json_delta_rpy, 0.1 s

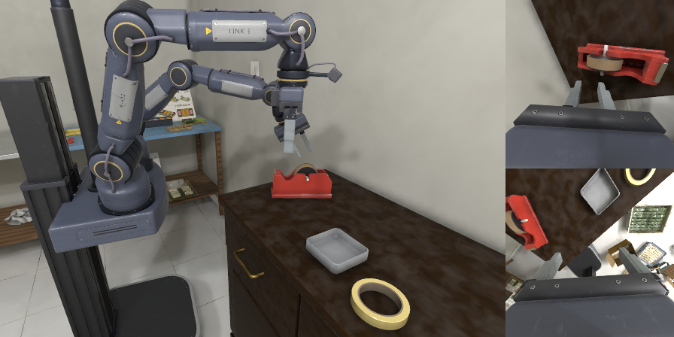R 460 -421 275, -1 0 -100, -48 -88 0, 110. L 643 -181 148, 46 -18 -87, -81 32 -49, 30. Base. Camera 171 -972 457, 31 87 -38, 94 -34 0

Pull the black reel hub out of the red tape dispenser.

{"left": {"position": {"x": 0.5, "y": -0.6, "z": -11.7}, "rotation": {"roll": 0.0, "pitch": 0.0, "yaw": 0.2}}}
